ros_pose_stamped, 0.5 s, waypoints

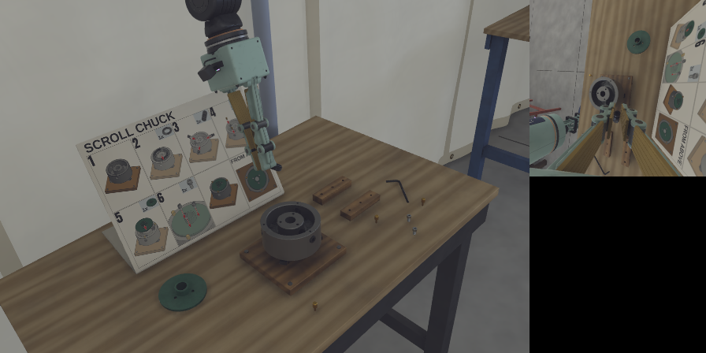R 374 -693 1056, 7 40 -91, -2 -91 -41, 14. Camera 922 -4 1597, -52 -65 -56, -75 66 -8
pose: {position: {x: 0.3745, y: -0.6932, z: 1.0555}, orientation: {x: -0.978, y: 0.019, z: -0.033, w: 0.207}}
gripper: {position: 0.0143}

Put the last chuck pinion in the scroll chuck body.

pose: {position: {x: 0.4819, y: -0.6665, z: 1.0107}, orientation: {x: -0.934, y: 0.166, z: 0.211, w: 0.236}}
gripper: {position: 0.0090}
